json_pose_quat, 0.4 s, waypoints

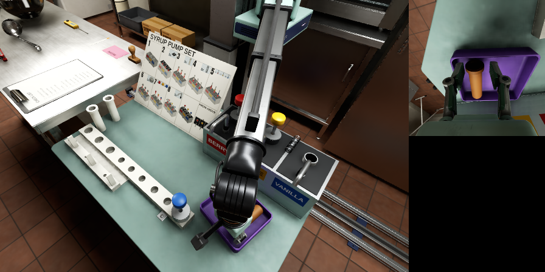R 432 -838 42, 2 9 -100, -98 19 0, 46. Base. Camera 497 -1040 634, -42 52 -75, 76 65 2
{"arm": {"position": [0.432, -0.838, 0.042], "rotation": [0.037, -0.636, 0.770, 0.029], "gripper": 0.046}, "base": [0.000, 0.000, 0.000]}

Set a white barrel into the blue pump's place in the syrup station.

{"arm": {"position": [0.384, -0.831, 0.089], "rotation": [0.037, -0.623, 0.781, 0.028], "gripper": 0.058}}
